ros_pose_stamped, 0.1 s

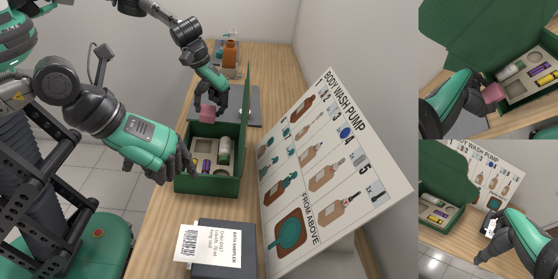R 502 -266 188, -1 24 -97, 100 0 -1, 72, tips 15 -12 123, 15 105 124, 6 44 75, -10 40 66, -21 39 60. L 553 85 107, -20 0 -98, -98 -4 20, 25, tips 15 -19 124, 15 -73 125, 6 -45 63, -10 -42 56, -22 -41 51. Base. Camera 611 -642 535, -6 81 -59, 99 10 4
right_pose: {position: {x: 0.5024, y: -0.2662, z: 0.1883}, orientation: {x: -0.702, y: -0.702, z: -0.082, w: 0.086}}
right_gripper: {position: 0.0720}
right_thumb: {thumb_x: 0.0151, thumb_y: -0.0123, thumb_z: 0.1230}
right_index: {index_x: 0.0149, index_y: 0.1054, index_z: 0.1236}
right_middle: {middle_x: 0.0060, middle_y: 0.0440, middle_z: 0.0746}
right_ring: {ring_x: -0.0099, ring_y: 0.0398, ring_z: 0.0662}
right_little: {little_x: -0.0210, little_y: 0.0387, little_z: 0.0598}
left_pose: {position: {x: 0.5535, y: 0.0849, z: 0.1073}, orientation: {x: 0.716, y: -0.691, z: -0.071, w: 0.068}}
left_gripper: {position: 0.0250}
left_thumb: {thumb_x: 0.0152, thumb_y: -0.0192, thumb_z: 0.1239}
left_index: {index_x: 0.0148, index_y: -0.0732, index_z: 0.1249}
left_middle: {middle_x: 0.0063, middle_y: -0.0451, middle_z: 0.0626}
left_ring: {ring_x: -0.0101, ring_y: -0.0423, ring_z: 0.0561}
left_little: {little_x: -0.0218, little_y: -0.0413, little_z: 0.0510}
base: {forward: 0.0000, left: 0.0000, turn_left: 0.000}

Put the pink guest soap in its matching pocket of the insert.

right_pose: {position: {x: 0.5022, y: -0.2662, z: 0.1883}, orientation: {x: -0.702, y: -0.702, z: -0.082, w: 0.086}}
right_gripper: {position: 0.0716}
right_thumb: {thumb_x: 0.0149, thumb_y: -0.0120, thumb_z: 0.1231}
right_index: {index_x: 0.0148, index_y: 0.1057, index_z: 0.1242}
right_middle: {middle_x: 0.0061, middle_y: 0.0440, middle_z: 0.0745}
right_ring: {ring_x: -0.0103, ring_y: 0.0401, ring_z: 0.0657}
right_little: {little_x: -0.0215, little_y: 0.0385, little_z: 0.0595}
left_pose: {position: {x: 0.5487, y: 0.0445, z: 0.0853}, orientation: {x: 0.706, y: -0.700, z: -0.073, w: 0.073}}
left_gripper: {position: 0.0100}
left_thumb: {thumb_x: 0.0161, thumb_y: -0.0320, thumb_z: 0.1216}
left_index: {index_x: 0.0166, index_y: -0.0584, index_z: 0.1220}
left_middle: {middle_x: 0.0063, middle_y: -0.0443, middle_z: 0.0632}
left_ring: {ring_x: -0.0102, ring_y: -0.0425, ring_z: 0.0558}
left_little: {little_x: -0.0215, little_y: -0.0413, little_z: 0.0509}
base: {forward: 0.0000, left: 0.0001, turn_left: 0.000}
